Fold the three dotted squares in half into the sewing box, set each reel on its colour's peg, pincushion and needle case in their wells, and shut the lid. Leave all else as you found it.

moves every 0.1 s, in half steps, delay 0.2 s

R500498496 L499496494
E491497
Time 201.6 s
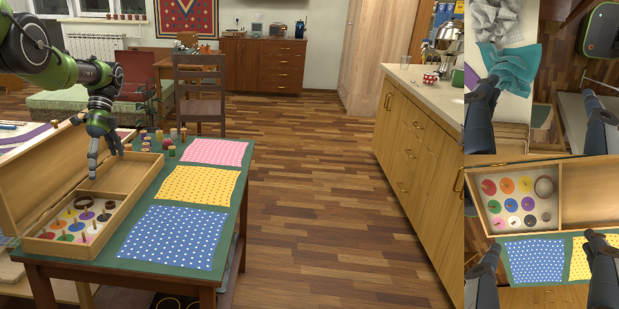C524 R414603467500600500513500599126t500425646i512574647m488574647e406517403 L299589494500600500487500401126t500575645i512426647m488426647e294503430

E467490
E434480
E400470
E375462
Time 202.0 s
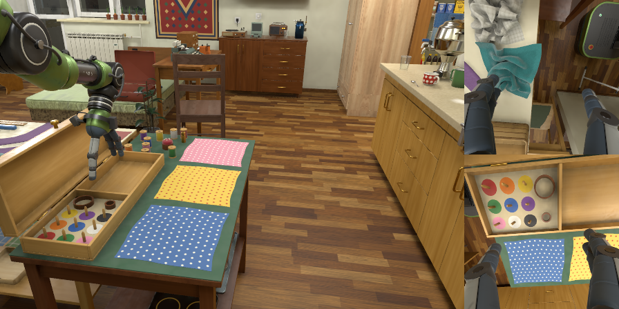C524 R414604467500600500513500599126t500425646i512574647m488574647e406517403 L299589494500600500487500401126t500575645i512426647m488426647e294503430

E363459
E368460
E388466
E422476
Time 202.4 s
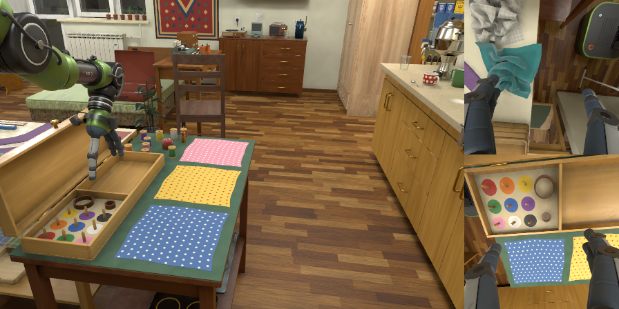C524 R414604467500600500513500599126t500425646i512574647m488574647e406517403 L299589494500600500487500401126t500575645i512426647m488426647e294503430

hold
hold
hold
hold
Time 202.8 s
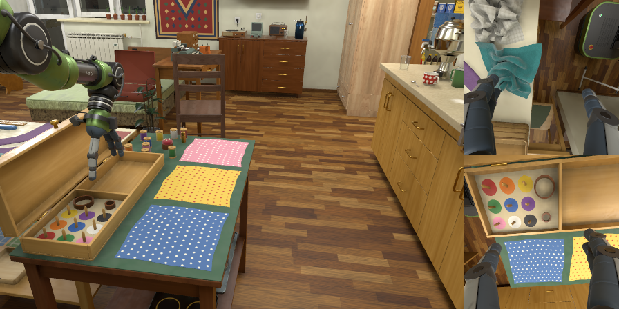C524 R414604467500600500513500599126t500425646i512574647m488574647e406517403 L299589494500600500487500401126t500575645i512426647m488426647e294503430

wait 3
R499496496502484500500 L499504494502516500500
R499498496504468499500t500501500i500499500m500499500 L499512494504532499500t500499500i500501500m500501500
R499498496504456499500 L500518492506544499500
R499498494505454497500 L500518492506546499500t500499500
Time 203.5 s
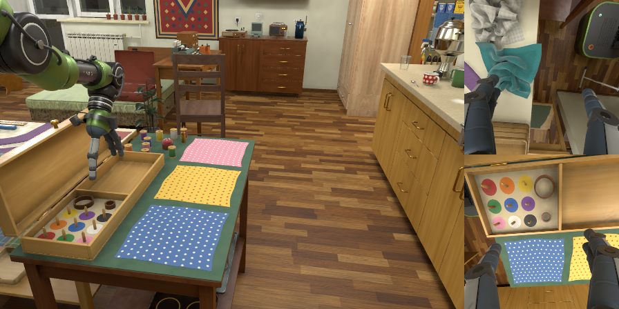C524 R414603467500600500509500600126t500425646i512574647m488574647e405518402 L299590494500600500483500401126t500575645i512426647m488426647e295503429

R499496494505454497500t500505502i500496501m500496501 L500518490506546501500t500495502i500504501m500504501
R498496491505454497500t500502500i500498500m500498500 L500516490506546501500t500497500i500503500m500503500
R498498491505452497500t500508503i500494502m500494502 L499516487503548503500t500492503i500506502m500506502
R498498489505452497500t500500499i500499499m500499499 L499512485503548503500t500499499i500502499m500502499
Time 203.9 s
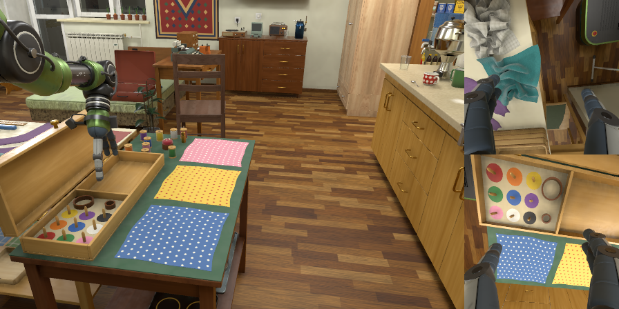C524 R414603466501600503482497598126t500428646i512571647m488571647e402522398 L299593493501600503457503410126t500572646i512429647m488429647e297509425

R497498487503452497500t500504501i500497501m500497501 L500512484503548503500t500496501i500504501m500504501
R496496483503454497500t500513503i500490503m500490503 L500512480503546503500t500488502i500510502m500510502
R496496481503454497500t500501499i500500499m500500499 L501510478503546503500t500500499i500500499m500500499
R495498476503454497500t500506501i500495501m500495501 L502508474503546503500t500492501i500507501m500507501
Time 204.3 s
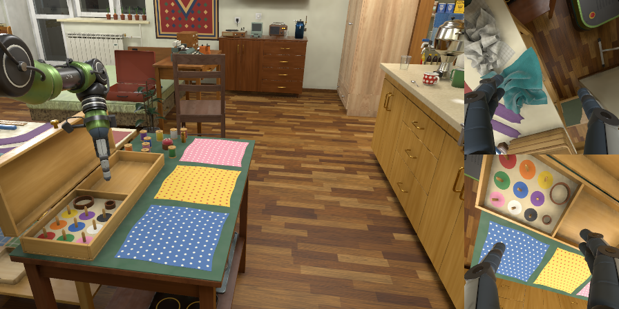C524 R414603465501600505455495589118t500432647i512568648m488568648e400527392 L299596491501600505434504425117t500568647i512433648m488433648e298517418

R493498474501452496500t500493496i500504497m500504497 L501508467503548503500t500505497i500497498m500497498
R492496470501452496500t500499497i500500498m500500498 L500508463503548503500t500498500i500502500m500502500
R493496466501452496500t500499498i500500498m500500498 L501506459502548502500t500487501i500510501m500510501
R492496461501454496500t500503499i500497499m500497499 L502504455502546502500t500498499i500502499m500502499
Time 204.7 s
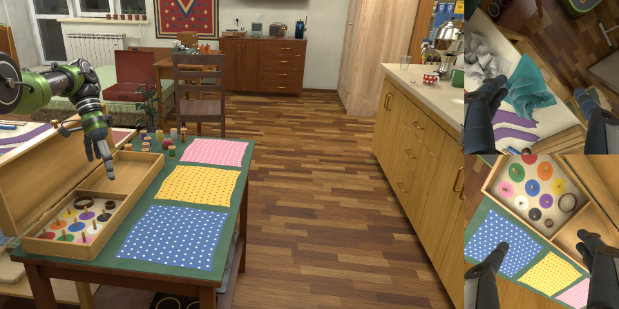C524 R413603462501600507432496574111t500436647i512564648m488564648e398532384 L299598487501600506416505446108t500563647i512438648m488438648e298525408

R491496459499454496500t500505500i500495500m500495500 L501502449501546504500i500501499m500501499
R490496455498454498500t500505501i500497501m500497501 L502502445499546504500t500503499i500498499m500498499
R488496450498452498500t500516502i500487502m500487502 L501500439499548504500t500487501i500510501m500510501
R488496444498452498500t500505500i500495500m500495500 L502500435499548504500t500497499i500503499m500503499
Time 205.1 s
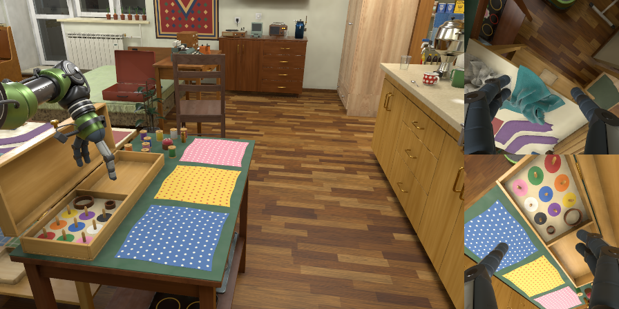C524 R411602455501600507415497552105t500439645i512561647m488561647e396537373 L300599480501600507404503472101t500560646i512441647m488441647e297533395

R485496439497452497500 L502498427499548504500t500499499i500502499m500502499
R484496435497454497500t500500499i500499499m500499499 L503498423497546503500t500501498i500501499m500501499
R484496433497454497500i500497499m500497499 L504498419497546503500t500497500
R483496429496454499500t500505500i500497500m500497500 L503500415495546503500t500487500i500510500m500510500
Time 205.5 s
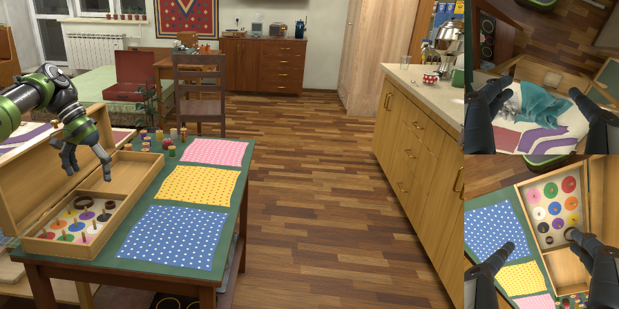C524 R409602448500600506405499530091t500446646i512554647m488554647e396541363 L300599471501600506400501496091t500554646i512446647m488446647e296538384

R483494427496454499500t500517499i500488500m500488500 L501500410496548501500t500496500i500505500m500505500
R482494422496452499500t500504500i500495500m500495500 L502500408496548501500t500497500
R481494420496452499500t500501500i500496500m500496500 L503500404496548501500t500487499i500511500m500511500
R481494418494452499500t500498500i500498500m500498500 L503498402496546501500t500496500i500503500m500503500
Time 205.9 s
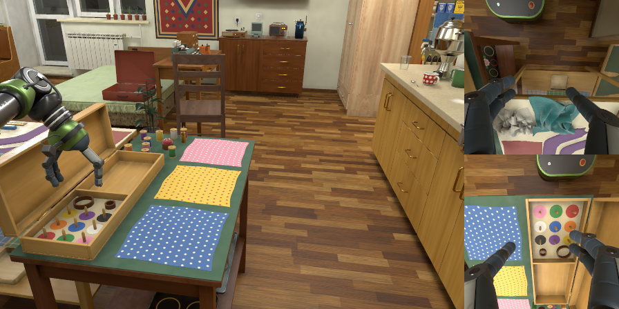C524 R406601434500600503400500500075t500456646i512547647m488547647e396544344 L301599455501600503404500527078t500547646i512452647m488452647e291543363

R481494418496454499500 L504498400496546501500t500486498i500512499m500512499
R481494418498454502500t500503500i500496500m500496500 L504500400498546502500t500503500i500501500m500501500
R481494418500454502500t500508500i500494500m500494500 L503500402498548500500
R481494418500452500500t500503500i500497500m500497500 L503500402500548500500t500505500i500499500m500499500
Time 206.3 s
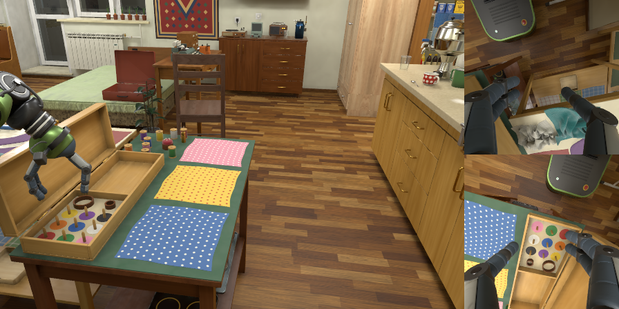C524 R403600421500600500404500472073t500455646i512544647m488544647e398544328 L301598438500600500415500552060t500537645i512460646m488460646e285544346

R480494422500452500500t500507499i500495499m500495499 L502498406500548500500t500501500
R482496424500452500500t500509498i500492499m500492499 L503500411500546500500
R483496431500454500500t500502500i500498500m500498500 L502500416500546498500t500495500i500503500m500503500
R486496435500454500500t500498501 L502500425500546498500t500498500i500502500m500502500
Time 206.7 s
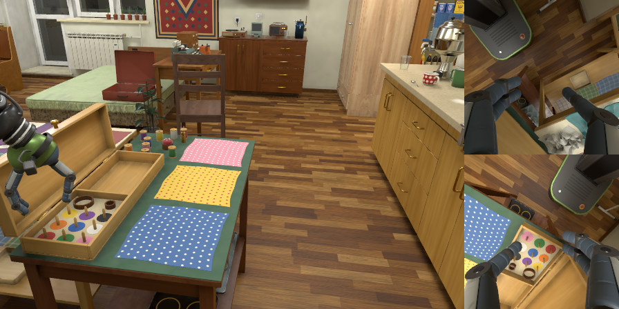C524 R400599407500600500416500446061t500461645i512539646m488539646e402540312 L302599422499600500433500574064t500542645i512460646m488460646e277541329

R487496446500454500500 L501500433500546498500t500494500i500505500m500505500
R488496454500452502500 L502500445498548500500t500501500i500501500m500501500
R491498465500452500500t500499500 L501500459500548500500t500501500
R493498476500456500500 L502500472500544500500i500498500m500498500
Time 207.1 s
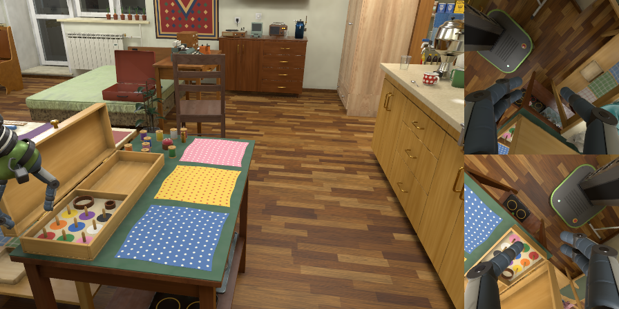C524 R398599398500600500431500428059t500462646i512538647m488538647e406537302 L302599411500600500452500588059t500538645i512462646m488462646e270537320

R497500487502468500500 L501500486500532498500
R499500496 Li500499500m500499500
L500500498
L500500500500500500500
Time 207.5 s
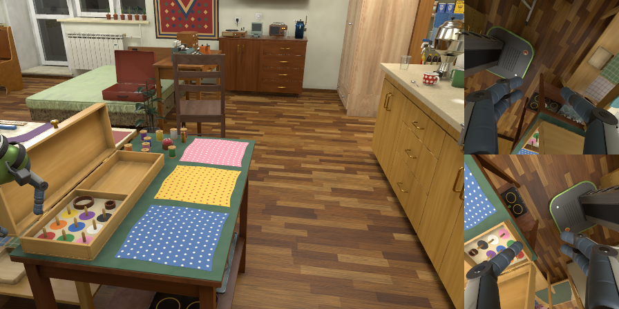C524 R396598393501600500452500412060t500461646i512538647m488538647e407533294 L302599405500600500476500597060t500539645i512462646m488462646e266533313

hold
hold
hold
E507502
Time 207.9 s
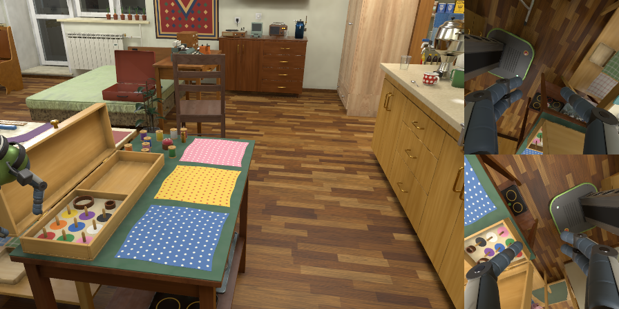C524 R396599393500600500454500411060t500461646i512538647m488538647e407533294 L302599405500600500478500598060t500539645i512462646m488462646e267533312

E527505
E558510
E593516
E623521
E644525
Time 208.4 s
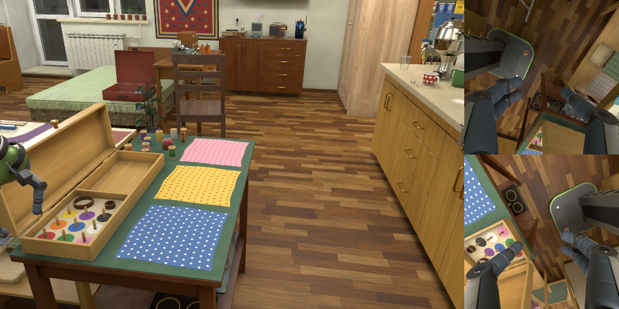C524 R396599393500600500454500411060t500461646i512538647m488538647e407533294 L302599405500600500478500598060t500539645i512462646m488462646e267533312

E653526
E651526
E637524
E612519
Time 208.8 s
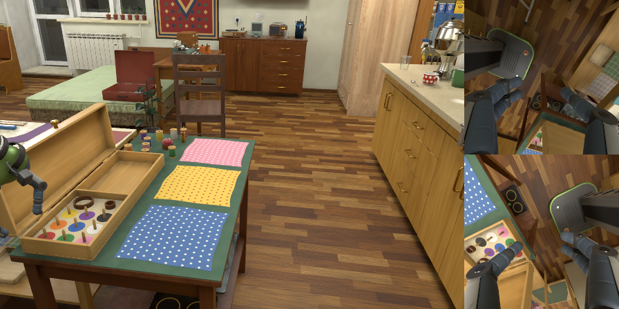C524 R396599393500600500454500411060t500461646i512538647m488538647e407533294 L302599405500600500478500598060t500539645i512462646m488462646e267533312

E578513
hold
hold
hold
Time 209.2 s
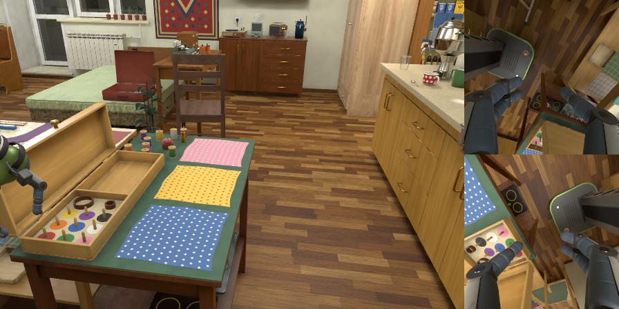C524 R396599393500600500454500411060t500461646i512538647m488538647e407533294 L302599405500600500478500598060t500539645i512462646m488462646e267533312

hold
hold
hold
hold
B500499500
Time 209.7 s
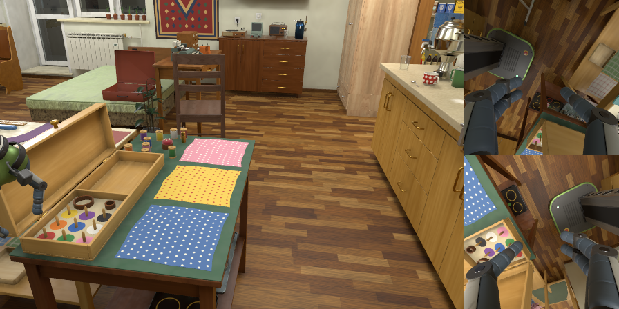C524 R396599393500600500454500411060t500461646i512538647m488538647e407533294 L302599405500600500478500598060t500539645i512462646m488462646e267533312

B500496500
B500492500
B500487500
B500482500
B500476500
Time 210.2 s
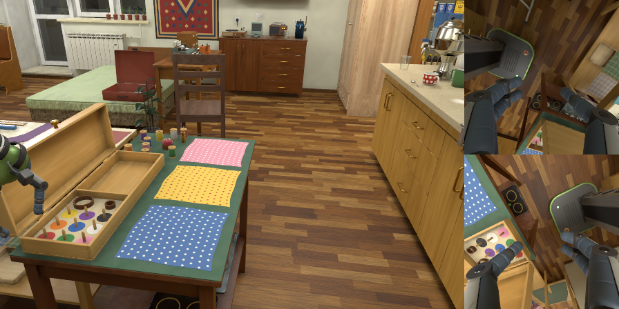C524 R398598393500600500454501411060t500461646i512538647m488538647e410533293 L304599405500600500478500598060t500539645i512462646m488462646e270533312

B500472500
B500467500
B500463500
B500459500
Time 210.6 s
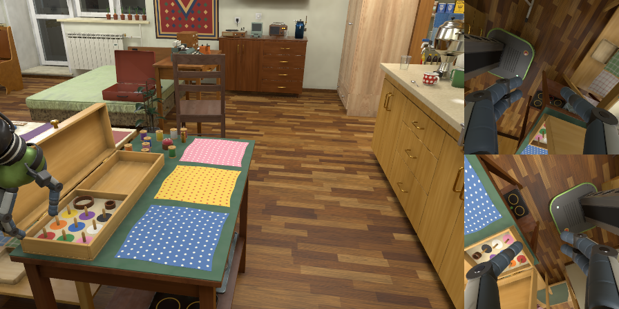C524 R407599392500600500454500411060t500461646i512538647m488538647e417533292 L313599404500600500478500598060t500539645i512462646m488462646e277533311

B500455500
B500451500
B500448500
B500444500
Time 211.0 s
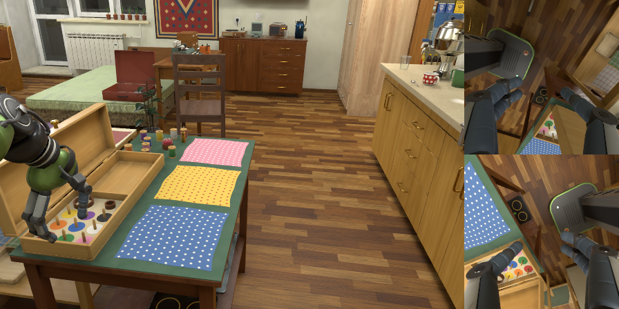C524 R426599389500600500454501411060t500461646i512538647m488538647e439533289 L332599401500600500478500598060t500539645i512462646m488462646e299533308

B500441500
B500438500
B500436500
B500433500
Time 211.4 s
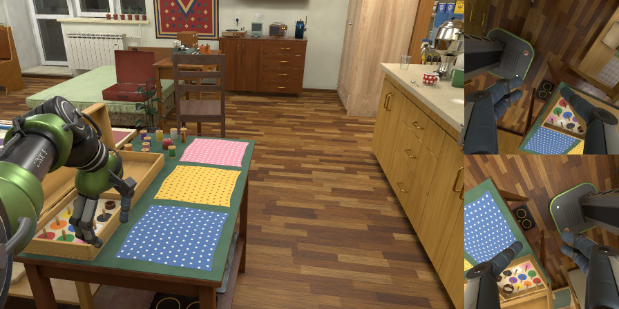C524 R449599386500600500454500411060t500461646i512538647m488538647e463533286 L355599398500600500478500598060t500539645i512462646m488462646e323533305

B500431500
B500429500
B500428500
B500427500
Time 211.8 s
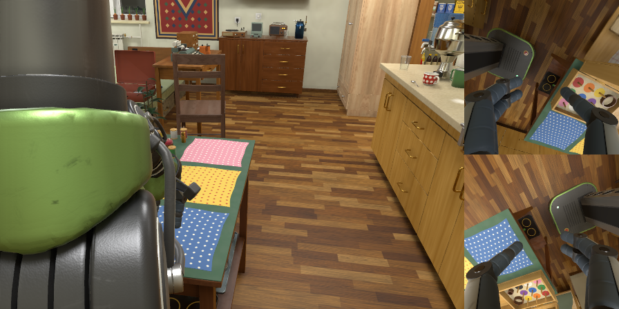C524 R477599382500600500454500411060t500461646i512538647m488538647e491533283 L383599394500600500478500598060t500539645i512462646m488462646e351533301

B500426500
B500425500
B500425500
B500425500
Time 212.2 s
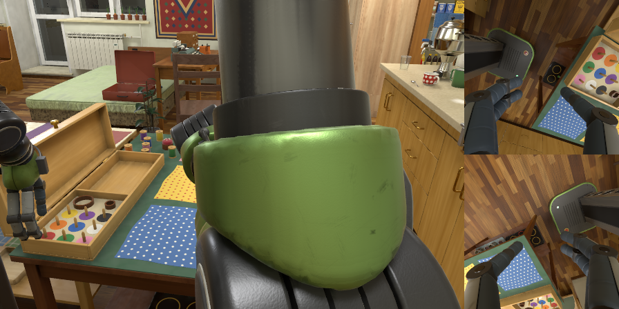C524 R508599378500600500454500411060t500461646i512538647m488538647e522533279 L414599390500600500478500598060t500539645i512462646m488462646e382533297

B500426500
B500427500
B500428500
B500430500
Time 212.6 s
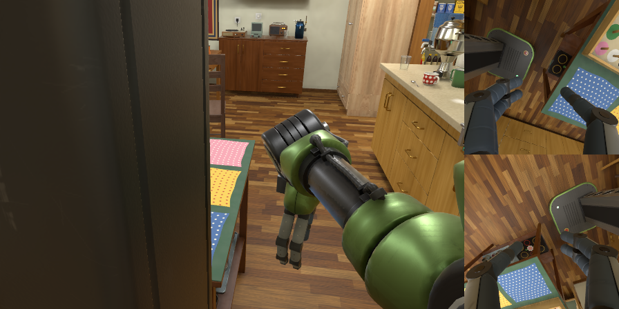C524 R539599374500600500454500411060t500461646i512538647m488538647e553533274 L445599386500600500478500598060t500539645i512462646m488462646e412533293

B500432500
B500434500
B500435500
B500438500
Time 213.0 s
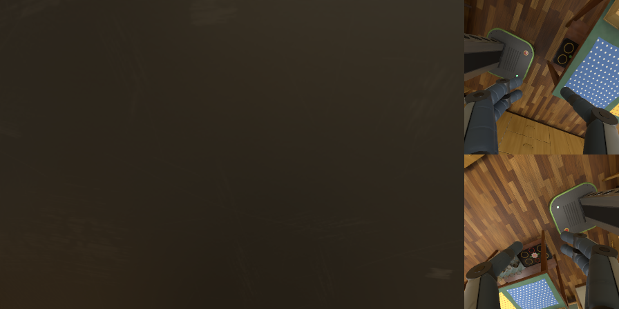C524 R567599370500600500454500411060t500461646i512538647m488538647e581533271 L473599383500600500478500598060t500539645i512462646m488462646e441533289

B500441500
B500445500
B500448500
B500452500
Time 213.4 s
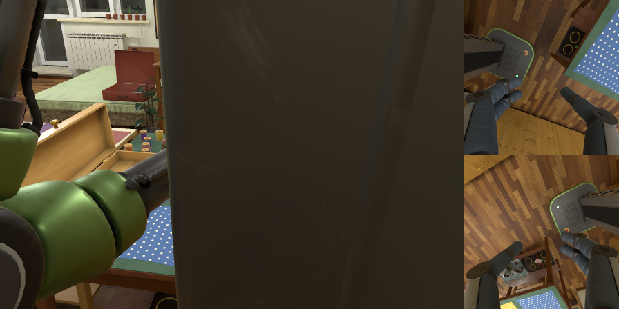C524 R590599368500600500454500411060t500461646i512538647m488538647e600533268 L496599380500600500478500598060t500539645i512462646m488462646e460533287

B500456500
B500460500
B500464500
B500468500
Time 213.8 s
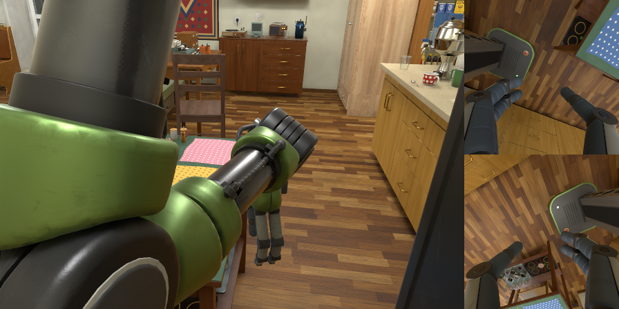C524 R610599365500600500454500411060t500461646i512538647m488538647e620533266 L516599377500600500478500598060t500539645i512462646m488462646e480533284

B500473500
B500478500
B500483500
B500487500
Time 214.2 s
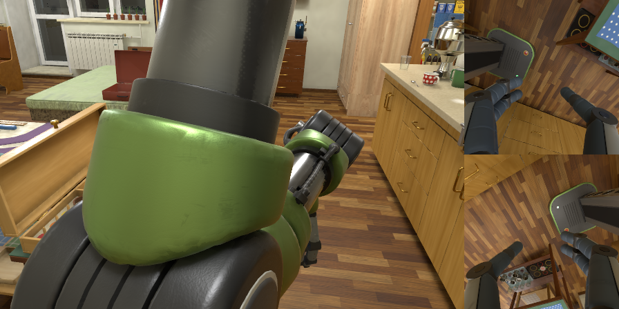C524 R625599363500600500454500411060t500461646i512538647m488538647e636533264 L531599375500600500478500598060t500539645i512462646m488462646e496533282

B500492500
hold
B504500500
B510500500
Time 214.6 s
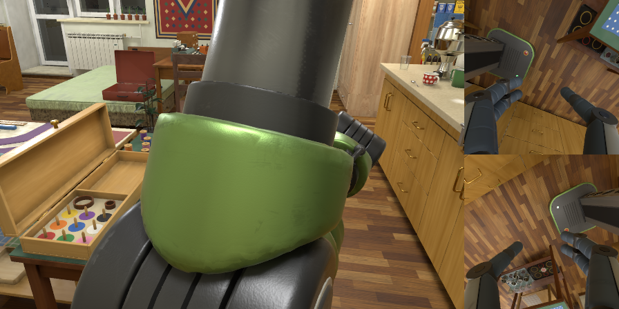C524 R630599362500600500454500411060t500461646i512538647m488538647e640533263 L536599374500600500478500598060t500539645i512462646m488462646e499533281

B518498500
B524497500
B531497500
B537496500
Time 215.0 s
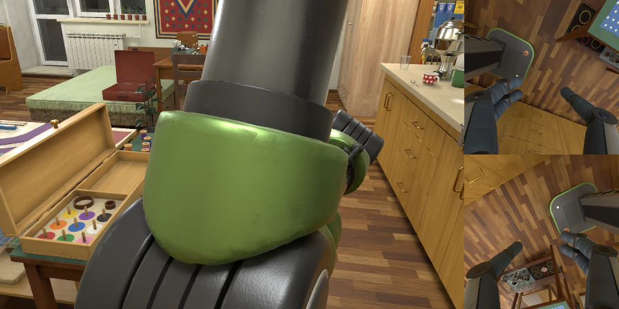C524 R629598365500600501454501411060t500461646i512538647m488538647e640533267 L535598377500600500478500598060t500539645i512462646m488462646e500533285

L500500502 B543495500
B549495500
B554495500
B558495500
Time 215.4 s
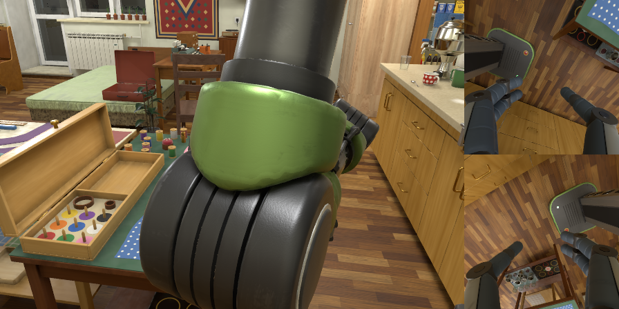C524 R633599380500600501454501411060t500461646i512538647m488538647e644533281 L539599392500600500478500598060t500539645i512462646m488462646e504533300

B561494500
B565494500
B568493500
B570493500
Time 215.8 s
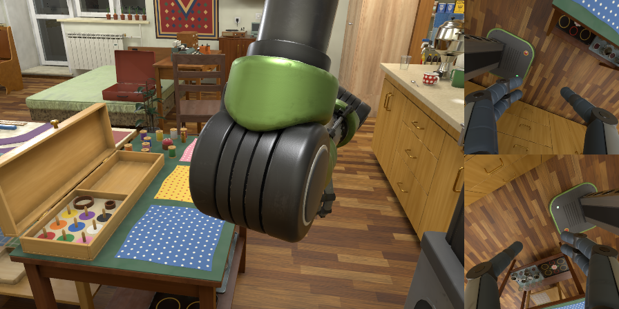C524 R639599407500600501454501411060t500461646i512538647m488538647e651533311 L545599419500600500478500598060t500539645i512462646m488462646e510532329

B571493501
B571493501
L500500500 B571493500
B570493500
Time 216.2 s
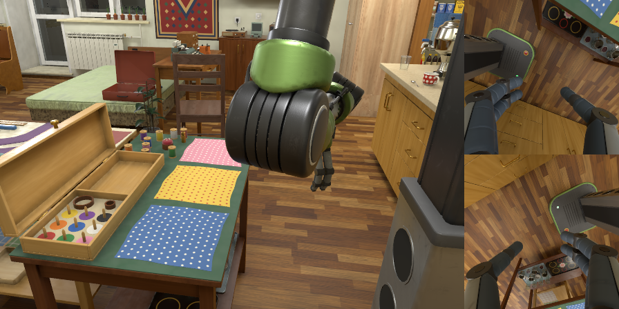C524 R645599432500600500454500411060t500461646i512538647m488538647e656533333 L551599444500600500478500598060t500539645i512462646m488462646e515532351

B569493500
B566493500
B563493500
B560494500
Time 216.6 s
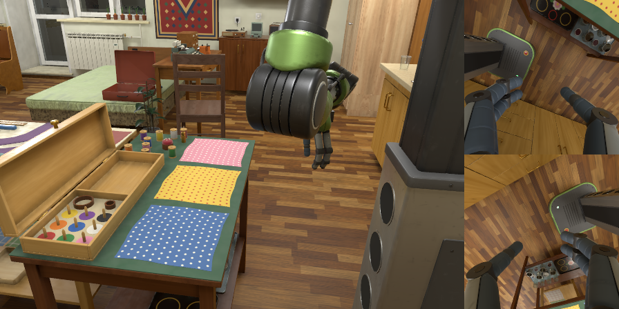C524 R653599464500600500454500411060t500461646i512538647m488538647e664533368 L559599476500600500478500598060t500539645i512462646m488462646e524533386

B556494500
B551495500
B545496500
B539496500
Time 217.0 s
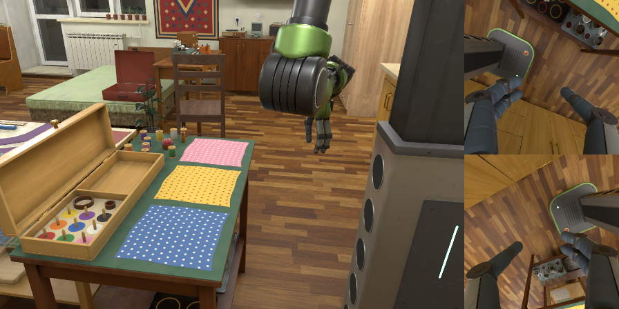C524 R658599486500600500454500411060t500461646i512538647m488538647e668533386 L564599497500600500478500598060t500539645i512462646m488462646e528533404

B533497500
R499498494500500500500 B527497500
B520498500
B513498500
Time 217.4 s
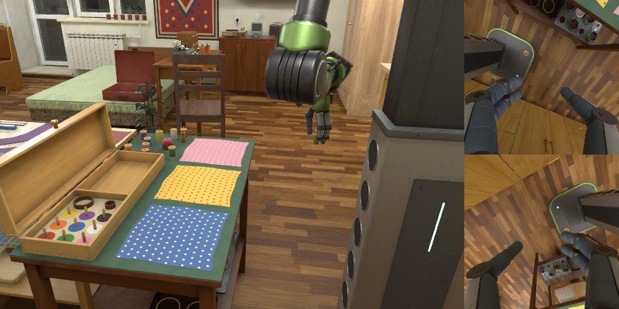C524 R662599504500600500454500411060t500461646i512538647m488538647e673533405 L568599515500600500478500598060t500539645i512462646m488462646e532532423

B506500500
B502500503
B500500508
B500500515
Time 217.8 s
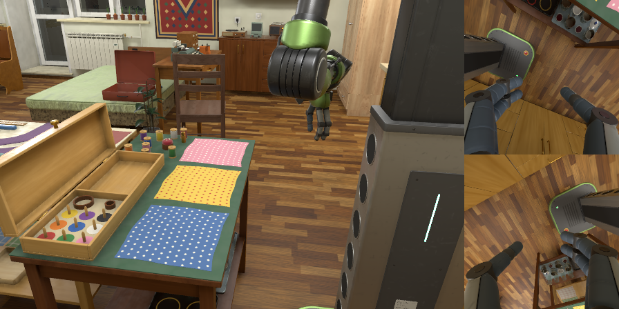C524 R663599508500600500454500411060t500461646i512538647m488538647e674533408 L569599520500600500478500598060t500539645i512462646m488462646e533532427

B500500522
B500500530
B500500536
B500500543
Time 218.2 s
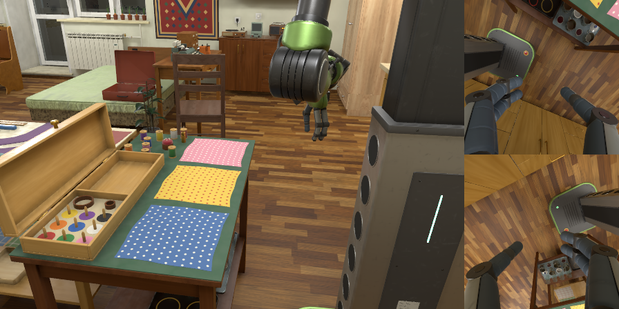C524 R660599510500600500459500409060t500461646i512538647m488538647e675533413 L565598517500600500473500596060t500539645i512462646m488462646e534533422

B500500549
B500500555
B500500560
B500500565
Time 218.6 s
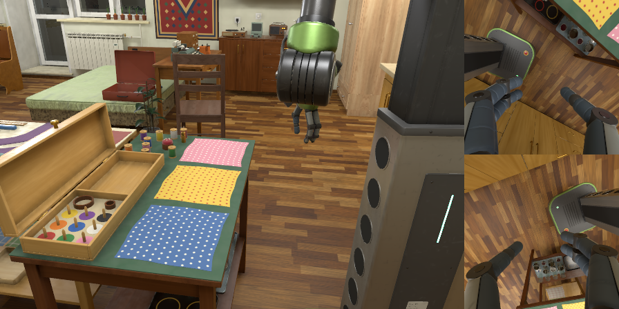C524 R650599517500600500471500404060t500461646i512538647m488538647e678533423 L555599512500600500461500592060t500539645i512462646m488462646e537532412

B500500570
B500500574
B500500578
B500500581
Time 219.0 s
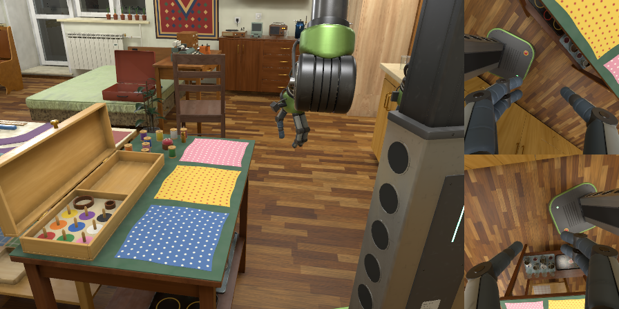C524 R637599523500600500487500401060t500461646i512538647m488538647e680533433 L544599502500600500446500584060t500539645i512462646m488462646e542532403

B500500584
B500500586
B500500587
B500500588
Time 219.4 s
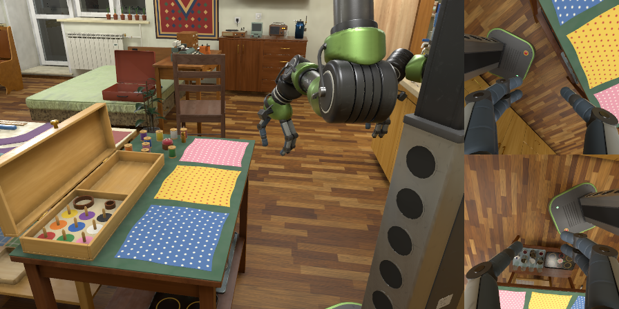C524 R614599528500600500513500401060t500461646i512538647m488538647e679533455 L530599484500600500426500567060t500539645i512462646m488462646e556532386

B500500588
B500500588
B500500587
B500500586
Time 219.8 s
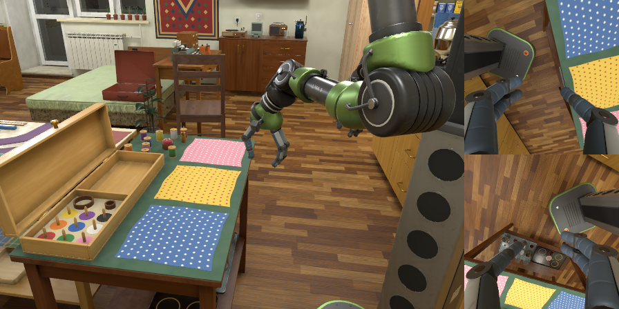C524 R591599527500600500538500407060t500461646i512538647m488538647e673533473 L521599463500600500412500547060t500539645i512462646m488462646e571532374

B500500584
B500500582
B500500579
B500500575
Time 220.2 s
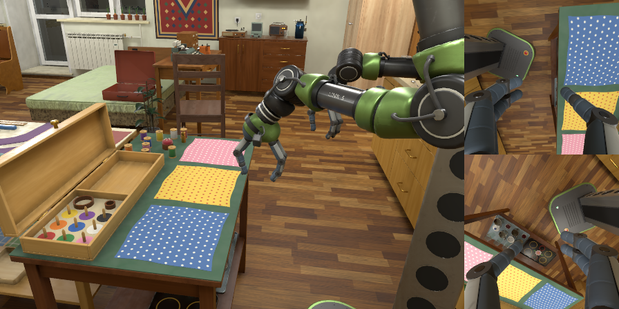C524 R573599522500600500557500418060t500461646i512538647m488538647e665533485 L518599444500600500404500526060t500539645i512462646m488462646e584532369

B500500570
B500500566
B500500561
B500500555
